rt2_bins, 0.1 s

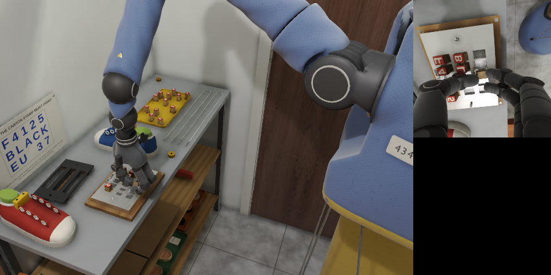R 334 -699 859, -2 0 -100, -8 100 0, 10, tips 0 -18 159, 15 15 161, -15 14 160. Base. Camera 856 -39 1670, -64 -47 -60, -61 80 2

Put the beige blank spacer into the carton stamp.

0 128 128 128 128 128 128 237 128 126 128 128 130 129 128 129 128 128 128 128
